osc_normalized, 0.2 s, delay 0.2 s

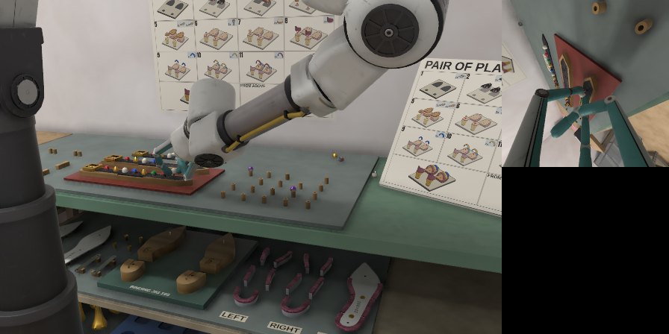R 388 -44 42, 51 60 -62, -86 30 -42, 32, tips 0 -11 200, -38 -22 123, -11 7 200. Base. Camera -457 -575 361, 88 37 -30, 38 -93 -3

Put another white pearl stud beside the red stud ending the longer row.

[0.008, -0.002, -0.001, 0.000, 0.000, 0.000, 0.80, 0.000, 0.000, 0.000, 0.000, 0.000, 0.000, 0.000, 0.000, 0.000, 0.000, 0.000, 0.000]
